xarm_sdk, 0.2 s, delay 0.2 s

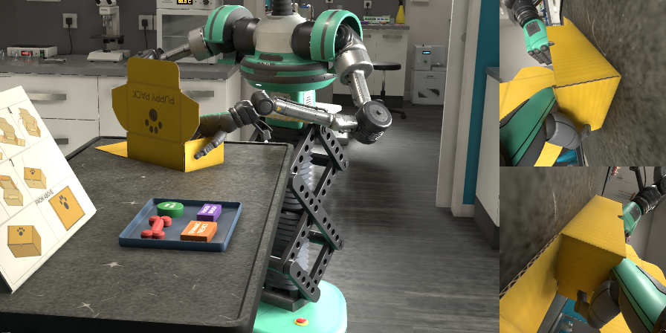R 568 -110 47, 91 1 -41, 0 100 1, 0, tips 17 36 108, 19 49 108, 6 45 63, -10 43 56, -22 42 51. L 578 103 40, 79 -3 -61, 4 100 1, 4, tips 15 -39 123, 20 -58 124, 4 -58 124, -12 -58 122, -27 -58 109. Base. Camera 2001 1316 484, -78 -57 -25, -59 81 2
right.set_servo_cartesian([568.4, -110.4, 46.7, 179.0, 65.9, 179.2])
right.set_gripper_position(0)
right.move_thumb(17.1, 36.1, 107.8)
right.move_index(19.5, 49.5, 108.3)
right.move_middle(6.3, 45.4, 62.7)
right.move_ring(-10.5, 42.5, 55.6)
right.move_little(-21.9, 41.6, 50.8)
left.set_servo_cartesian([577.9, 103.5, 40.1, 179.1, 52.7, 176.8])
left.set_gripper_position(35)
left.move_thumb(14.6, -38.9, 122.8)
left.move_index(20.3, -57.7, 123.9)
left.move_middle(4.4, -58.1, 124.1)
left.move_ring(-12.4, -58.4, 121.6)
left.move_little(-27.3, -57.7, 109.2)
base.move(0.0, 0.0, 0.0)

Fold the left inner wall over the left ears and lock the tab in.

right.set_servo_cartesian([570.0, -110.1, 40.0, 179.3, 68.3, 179.8])
right.set_gripper_position(3)
right.move_thumb(19.9, 58.0, 92.3)
right.move_index(23.6, 31.6, 92.7)
right.move_ring(-10.2, 42.4, 55.6)
right.move_little(-21.2, 40.8, 51.6)
left.set_servo_cartesian([578.4, 102.6, 24.3, 179.0, 52.1, 176.8])
left.set_gripper_position(0)
left.move_thumb(17.1, -58.6, 114.4)
left.move_index(20.1, -49.3, 121.1)
left.move_middle(4.4, -51.9, 122.0)
left.move_ring(-12.0, -54.9, 120.4)
left.move_little(-27.1, -57.1, 109.1)
base.move(-0.1, 0.0, 0.0)
